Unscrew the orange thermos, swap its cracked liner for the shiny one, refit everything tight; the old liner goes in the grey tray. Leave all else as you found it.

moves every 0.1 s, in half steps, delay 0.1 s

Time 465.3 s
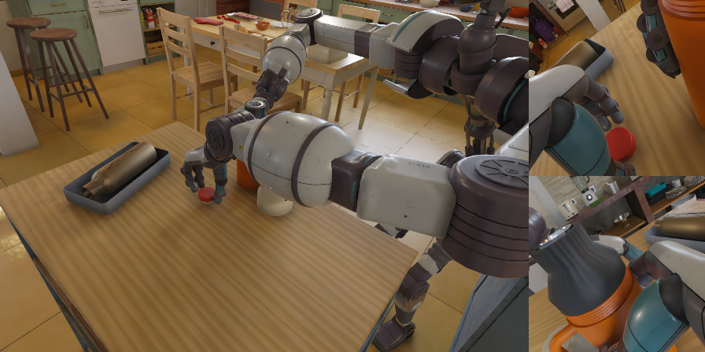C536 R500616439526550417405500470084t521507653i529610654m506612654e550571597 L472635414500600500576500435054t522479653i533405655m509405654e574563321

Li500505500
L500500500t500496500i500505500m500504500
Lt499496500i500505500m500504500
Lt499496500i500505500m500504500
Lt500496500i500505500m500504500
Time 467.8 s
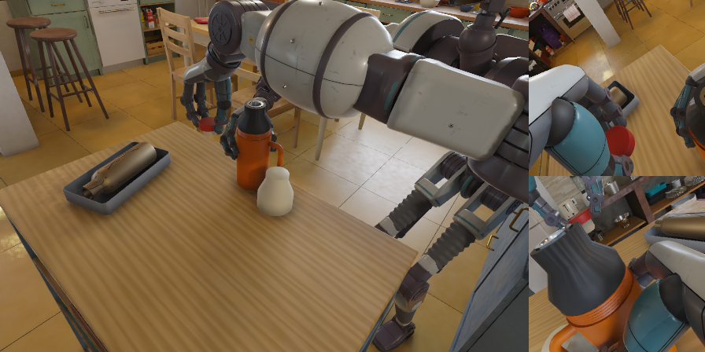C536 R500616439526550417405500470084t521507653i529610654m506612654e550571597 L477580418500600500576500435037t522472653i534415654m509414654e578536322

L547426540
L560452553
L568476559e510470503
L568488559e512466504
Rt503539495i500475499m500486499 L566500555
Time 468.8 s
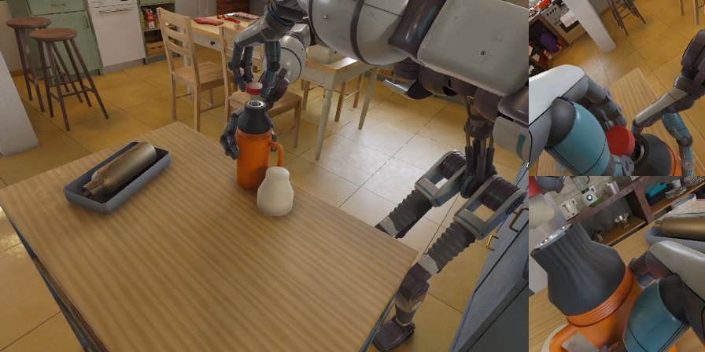C536 R500616439526550417405500470084t522507653i530610655m506612655e550571597 L501573438500600500576500435037t522472653i534415654m509414654e581525324

hold
R500500500
hold
L503502502
L504504505
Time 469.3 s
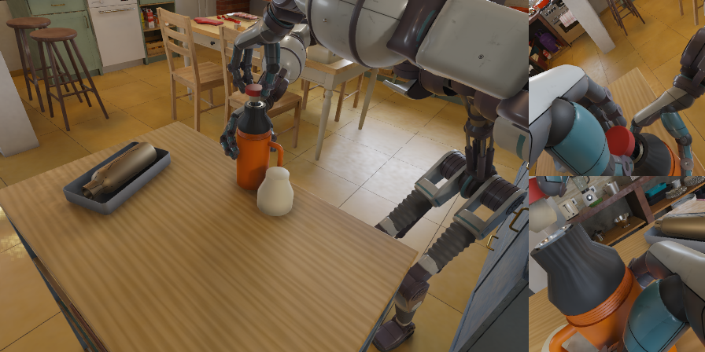C536 R500616439526550417405500470084t522507653i530610655m506612655e550571597 L501573438500600500576500435037t522472653i534415654m509414654e581525324

L504510505
L502516501
L500518500e501500498
L498516499
L500516500
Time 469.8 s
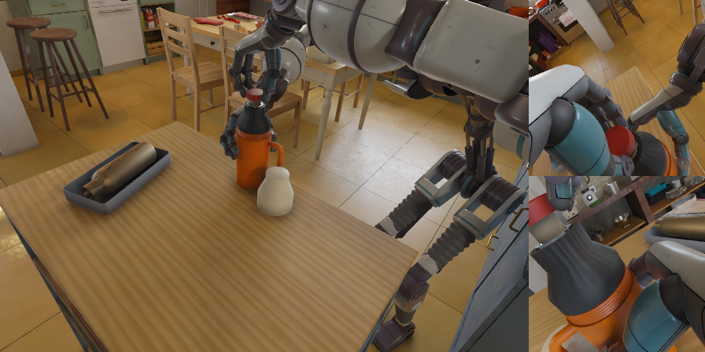C536 R500616439526550417405500470084t522507653i530610655m506612655e550571597 L502576439500600500576500435037t522472653i534415654m509414654e581526324

L500518500
L500514500
L500510500
L500506500
hold
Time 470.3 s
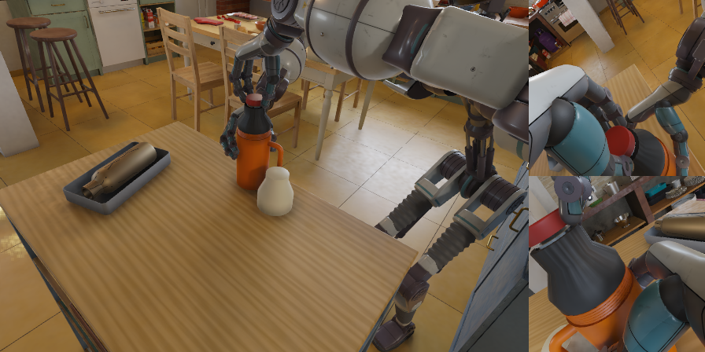C536 R500616439526550417405500470084t522507653i530610655m506612655e550571597 L502580439500600500576500435037t522472653i534415654m509415654e580527324

hold
Lt501489498i499506499m500505499
L500502500t500499500i500500501m500501500
Lt500501500i500499500m500499500
hold
Lt500500499i500499499m500498500
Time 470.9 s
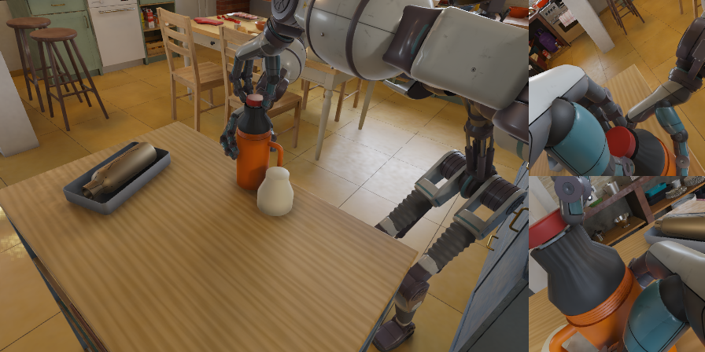C536 R500616439526550417405500470084t522507653i530610655m506612655e550571597 L502580439500600500576500435040t522474653i534414655m509414654e580527323

L500500500500498500500i500498500
L500482500500492500500t500504500i500495500m500493501
L502462497500486500500t500508500i500491500m500488500
L514448481500478500500t500507500m500491500e528454496
L530446460500472500500t500499500i500498500m500499500e548452479
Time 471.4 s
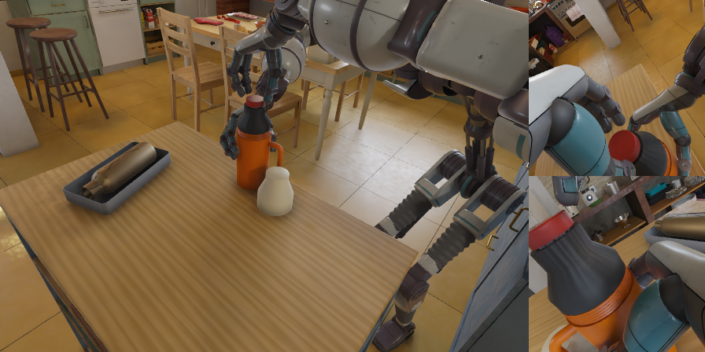C536 R500616439526550417405500470084t522507653i530610655m506612655e550571597 L502575438500600500581500441053t522480653i534407655m509405654e581525324

L548466433500474500500t500499500i499498500m500501500e567466458
L558496416500476500500t500503500i499495500m500497500e578490439
L558526413500468500500t500508500i500491500m500492500e575498444
L550552427498456499500t500510500i500490500m500490500e557498460
L530580457498450499500e518498489
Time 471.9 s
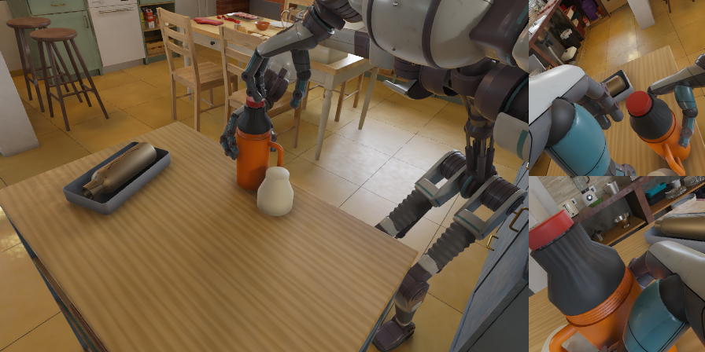C536 R500616439526550417405500470084t522507653i530610655m506612655e550571597 L515573419499600501594501466065t522484653i534399655m509399654e598518312

L510604487498450499500e479504512
L499616502498462499500e458518519
L498614503498478499500
L500596500497490500500
L501570498
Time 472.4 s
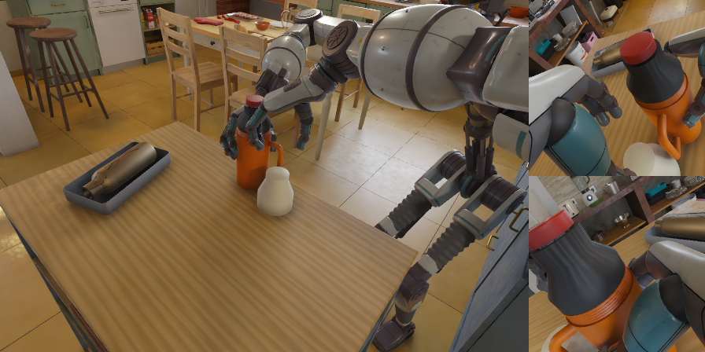C536 R500616439526550417405500470084t522507653i530610655m506612655e550571597 L518602416500600500600500499075t522490653i533394655m509394654e594525312

L502538501
L500512503500500500500
Le500492503
L500500500
hold
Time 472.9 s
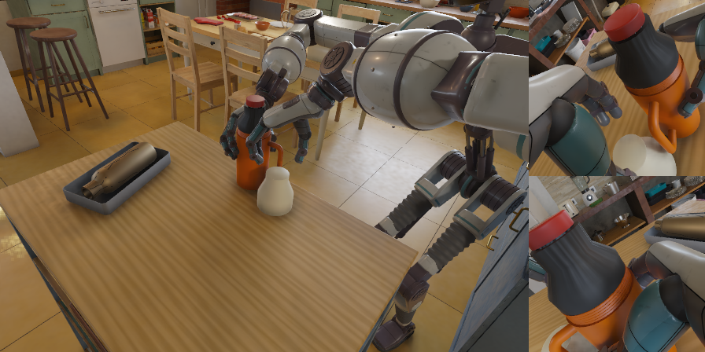C536 R500616439526550417405500470084t522507653i530610655m506612655e550571597 L518607416500600500600500499075t522490653i533394655m509394654e592527313

L500502500
L500516497
L501532496
L502546494
L501548496t500496500i500502500m500502500
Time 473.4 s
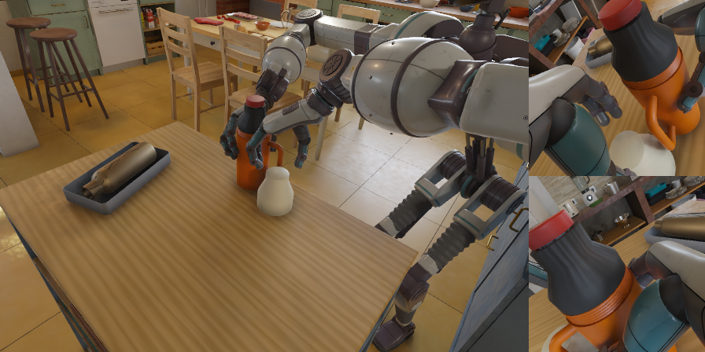C536 R500616439526550417405500470084t522507653i530610655m506612655e550571597 L518611415500600500600500499075t522490653i533394655m509394654e592529312

L501542498t500492500i500505500m500505500e491522498
L502532501i500505500e492514501
Li500505500m500505500e495506504
L500504500t500496500i500505500m500505500
Li500505500m500505500
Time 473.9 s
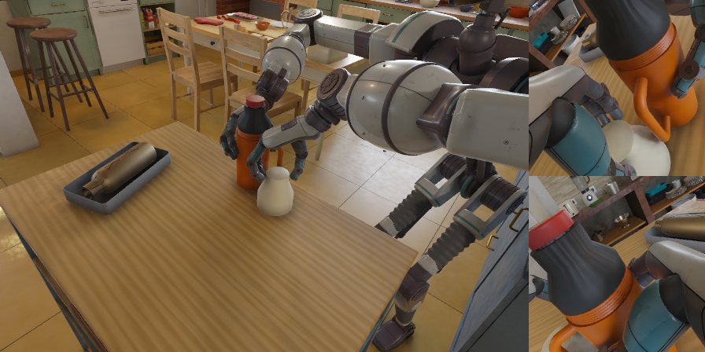C536 R500616439526550417405500470084t522507653i530610655m506612655e550571597 L518619415500600500600500499062t522482653i533400655m509400654e590535312

L500500500t500497500i500505500m500505500
Lt500497500i500505500m500505500
Lt500497500i500505500m500505500
Lt500501500i500501500m500499500
Lt500488498i500505499m500505498
Lt502474495i499511498m499511497
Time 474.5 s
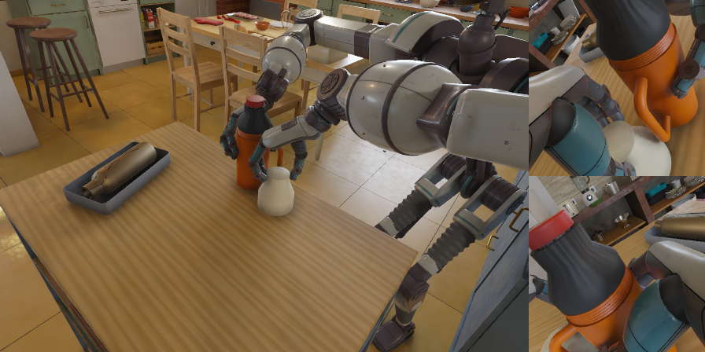C536 R500616439526550417405500470084t522507653i530610655m506612655e550572597 L518619415500600500600500499052t521478653i534407654m509406654e590535312

Lt503463491i498517497m499517495
hold
Lt503465491i498519496m500518495
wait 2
L500474500500492500500
L500446500500484500500
